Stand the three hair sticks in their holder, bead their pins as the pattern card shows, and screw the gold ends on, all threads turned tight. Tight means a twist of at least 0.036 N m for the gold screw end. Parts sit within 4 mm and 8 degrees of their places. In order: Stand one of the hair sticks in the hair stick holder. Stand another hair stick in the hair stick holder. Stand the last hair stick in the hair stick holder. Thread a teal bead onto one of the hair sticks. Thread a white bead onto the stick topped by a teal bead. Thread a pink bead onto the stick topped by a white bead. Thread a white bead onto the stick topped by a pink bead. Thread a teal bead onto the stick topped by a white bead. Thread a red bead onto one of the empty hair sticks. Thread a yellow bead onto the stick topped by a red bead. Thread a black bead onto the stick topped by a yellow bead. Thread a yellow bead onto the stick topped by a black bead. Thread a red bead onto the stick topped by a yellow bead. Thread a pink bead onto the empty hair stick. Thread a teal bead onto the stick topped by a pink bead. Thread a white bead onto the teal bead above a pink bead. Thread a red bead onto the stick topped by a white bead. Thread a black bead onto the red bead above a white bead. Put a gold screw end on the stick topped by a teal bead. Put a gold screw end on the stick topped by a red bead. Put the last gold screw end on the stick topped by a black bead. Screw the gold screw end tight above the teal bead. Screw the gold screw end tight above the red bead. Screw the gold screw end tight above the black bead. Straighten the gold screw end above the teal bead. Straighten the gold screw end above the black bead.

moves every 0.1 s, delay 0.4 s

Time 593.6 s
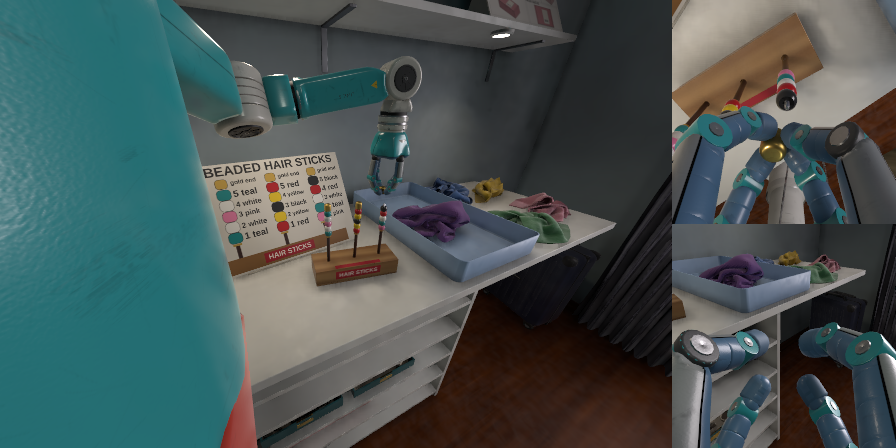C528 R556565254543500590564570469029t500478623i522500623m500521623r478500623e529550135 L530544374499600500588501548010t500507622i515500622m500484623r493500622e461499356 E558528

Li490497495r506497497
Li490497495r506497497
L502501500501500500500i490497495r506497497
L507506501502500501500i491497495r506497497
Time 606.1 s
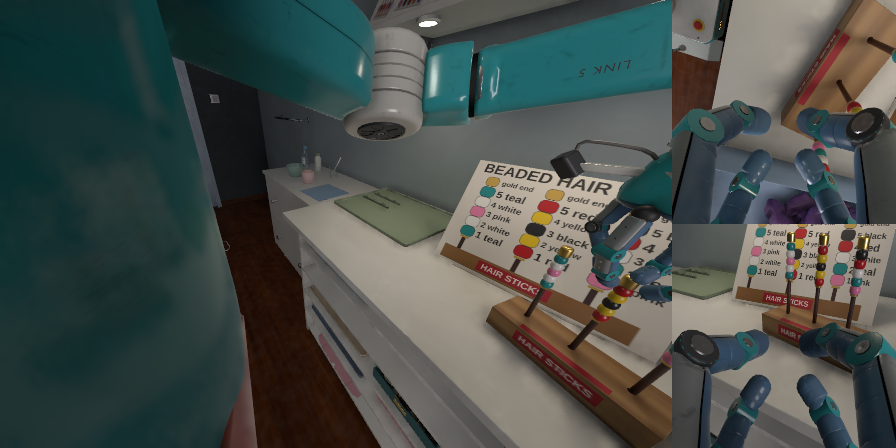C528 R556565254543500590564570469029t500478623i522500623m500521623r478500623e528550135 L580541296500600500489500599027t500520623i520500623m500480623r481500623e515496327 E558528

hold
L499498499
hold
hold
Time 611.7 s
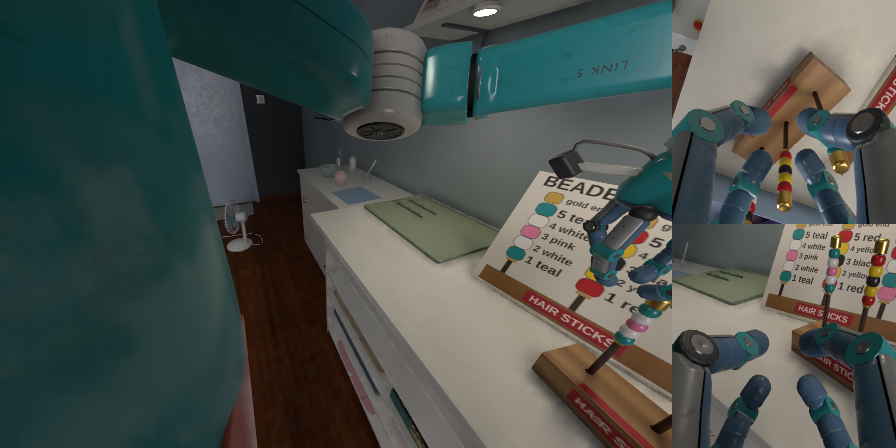C528 R555565255543500590564570469029t500478623i522500623m500521623r478500623e528550135 L580541296500600500489500599027t500520623i520500623m500480623r481500623e515496328 E558528

hold
R500499501
hold
L499498499
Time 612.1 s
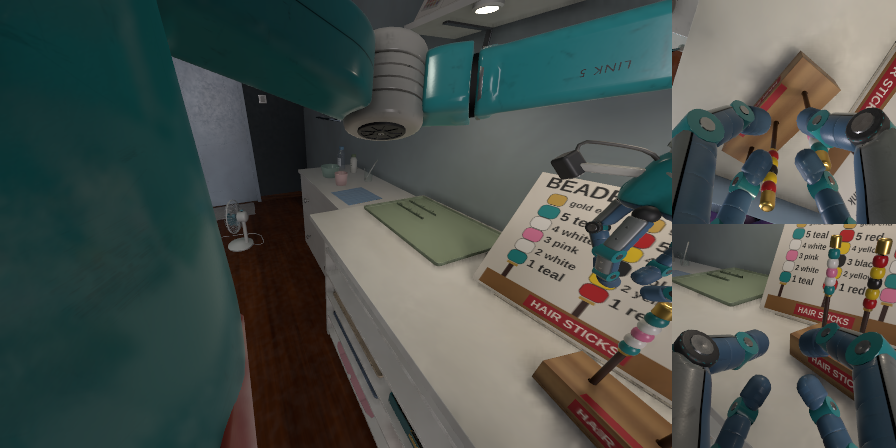C528 R556565254543500590564570469029t500478623i522500623m500521623r478500623e529550135 L580541296500600500489500599027t500520623i520500623m500480623r481500623e516496328 E558528

hold
hold
B500500500
E489500
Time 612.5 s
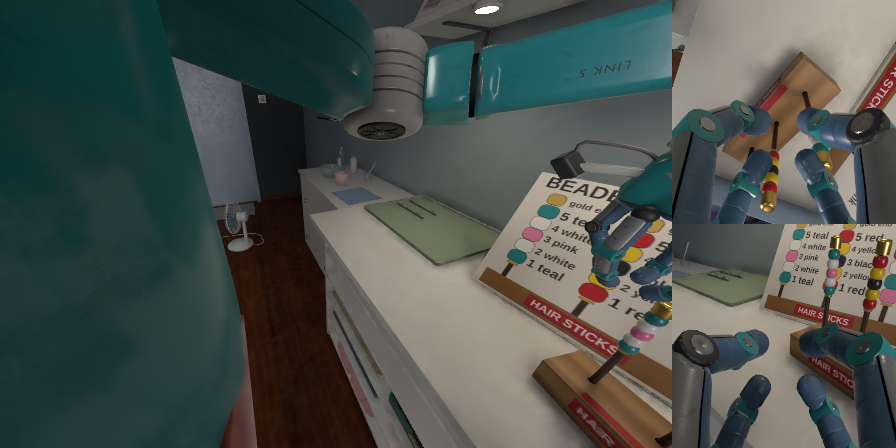C528 R556565254543500590564570469029t500478623i522500623m500521623r478500623e529550135 L580541296500600500489500599027t500520623i520500623m500480623r481500623e516496328 E558528

E464501
L500499499 E431503
E398504
R500499499 E374505
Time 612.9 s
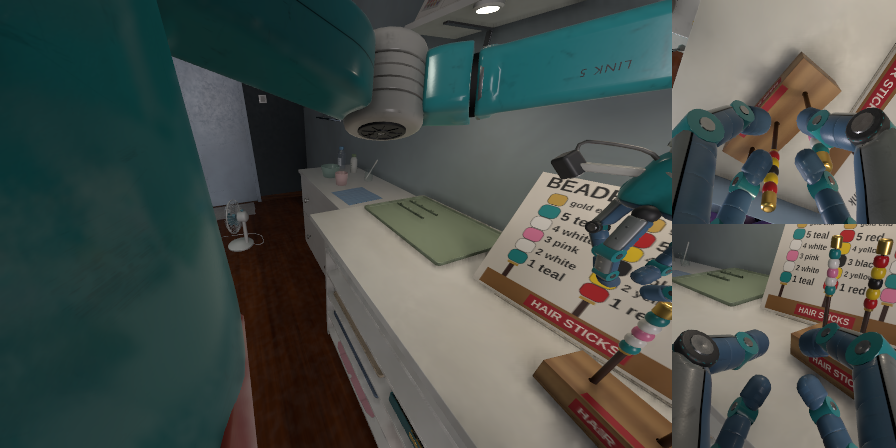C528 R556565254543500590564570469029t500478623i522500623m500521623r478500623e528550135 L580541296500600500489500599027t500520623i520500623m500480623r481500623e515496327 E558528

E361505
L500498499 E362504
E379504
E407503
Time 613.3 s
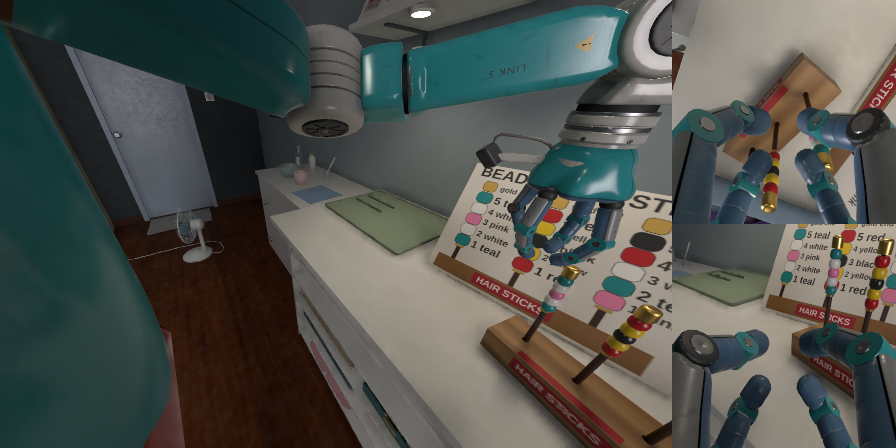C529 R548565266521500598569570485029t500478623i522500623m500521623r478500623e549550144 L562541312500600500466500594027t500520623i520500623m500480623r481500623e492496328 E545528

E444502
hold
L499499499
hold
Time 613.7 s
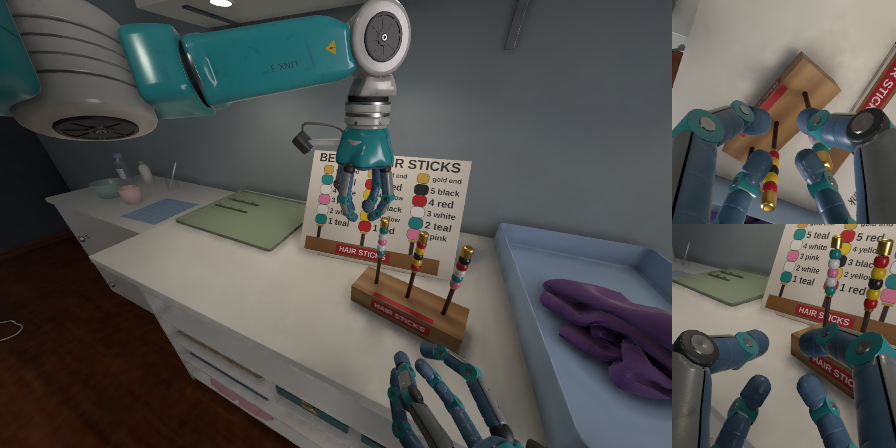C530 R519564285464500593566570526029t500478623i522500623m500521623r478500623e587549184 L506541332500600500420500560027t500520623i520500623m500480623r481500623e438496306 E511530

R499499500 L499499499
hold
hold
B501500499
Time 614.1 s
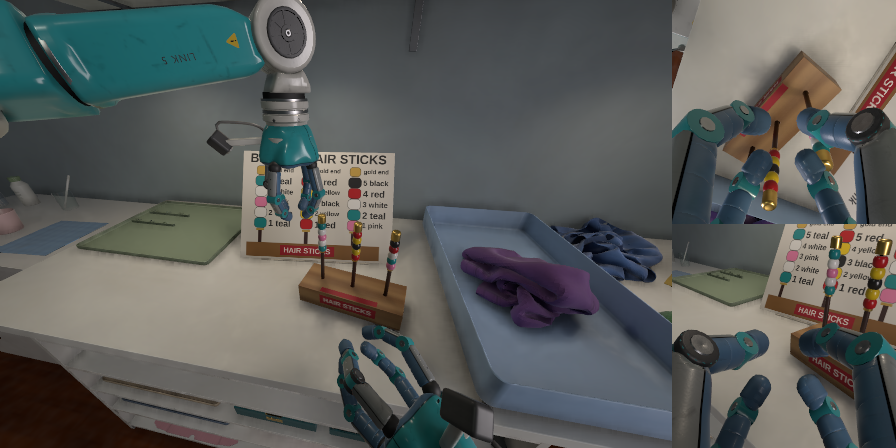C530 R507564288447500585560570538029t500478623i522500623m500521623r478500623e594549202 L485540331500600500410500544027t500520623i520500623m500480623r481500623e424495293 E500530

B506500492
B513500482
B515500476
R501499501 L501500502 B510500481
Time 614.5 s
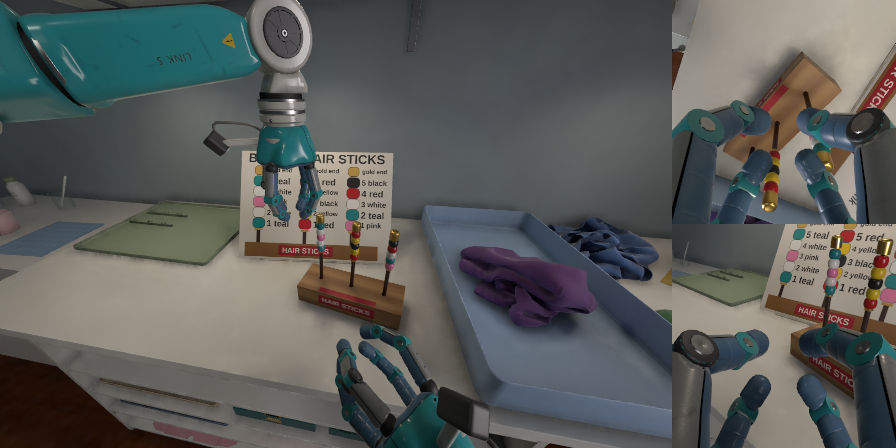C530 R507564288446500584560570538029t500478623i522500623m500521623r478500623e594549202 L485540331500600500410500544027t500520623i520500623m500480623r481500623e424495293 E500530

R500498498 L500498498
hold
hold
hold
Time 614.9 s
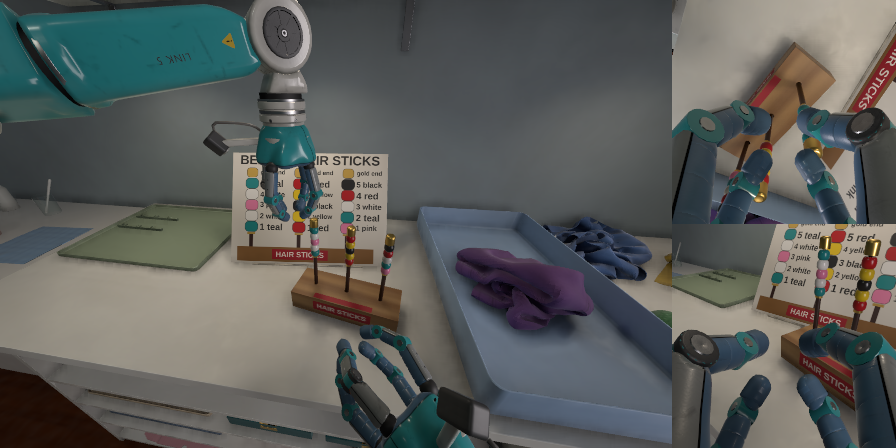C530 R507564288447500584560570538029t500478623i522500623m500521623r478500623e594549202 L485541331500600500410500543027t500520623i520500623m500480623r481500623e424495292 E500530

hold
hold
hold
B500500500
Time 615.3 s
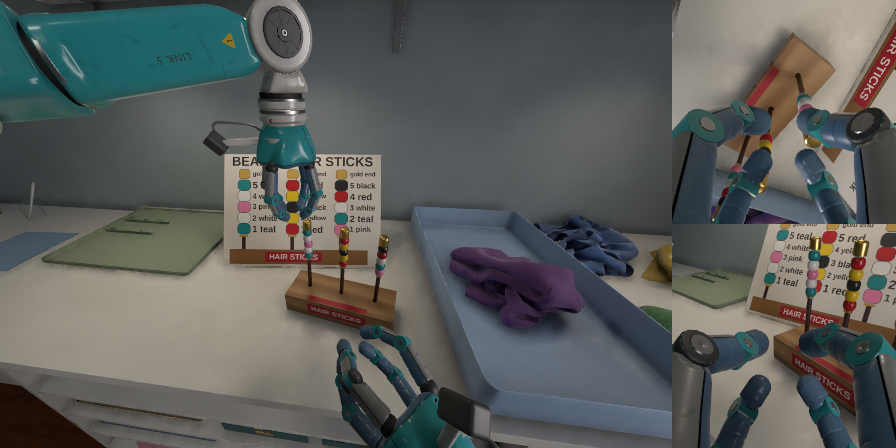C530 R507564288446500584560570538029t500478623i522500623m500521623r478500623e594549202 L485540331500600500410500544027t500520623i520500623m500480623r481500623e424496293 E500530

Re506499510
Re511499517
R497500506500502500500e501502518 L502499503500490500500
R490504519500507500500e480507514 L507499512500470500500
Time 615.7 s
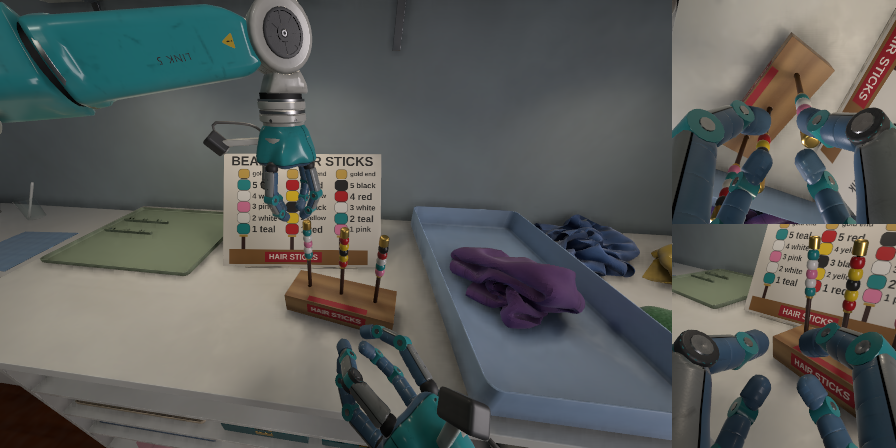C530 R507564288446500584560570538029t500478623i522500623m500521623r478500623e594549202 L485540331500600500410500543027t500520623i520500623m500480623r481500623e424496293 E500530

R483507531500511500500 L511500519500455500500
R480509537500514500500 L512500521500449500500
R480510538500514500500 L510500517501458500500
R479510538500514500500 L505499508501478500500
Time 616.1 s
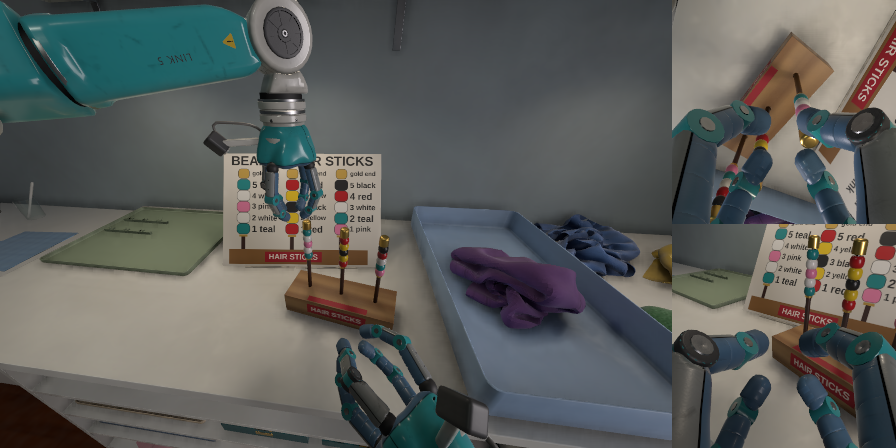C530 R507564289447500585560570537029t500478623i522500623m500521623r478500623e596549207 L485541331500600500408500538027t500520623i520500623m500480623r481500623e424496293 E500530

R480509537500514500500 L501499502
R481509534499513500500
R485506527500510500500e466492528
R492502513500505500500e484495517
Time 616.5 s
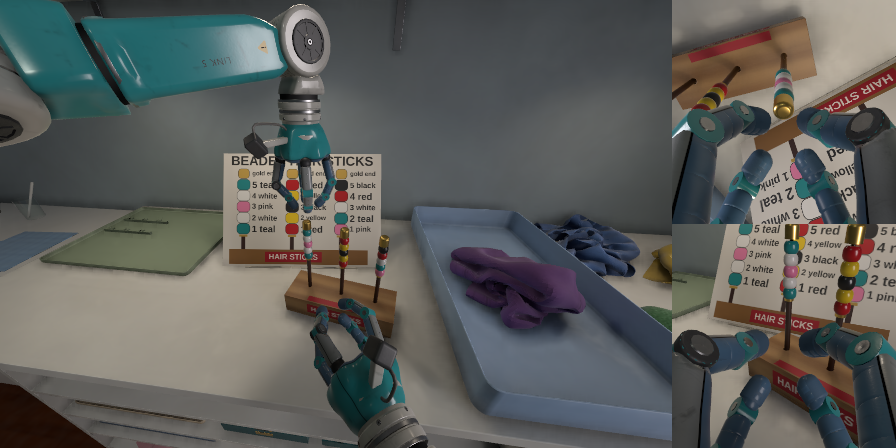C530 R499568304464500593566571526029t500478623i522500623m500521623r478500623e577553215 L490541339500600499403500474027t500520623i520500623m500480623r481500623e434494293 E500530

Re496498505
hold
hold
hold
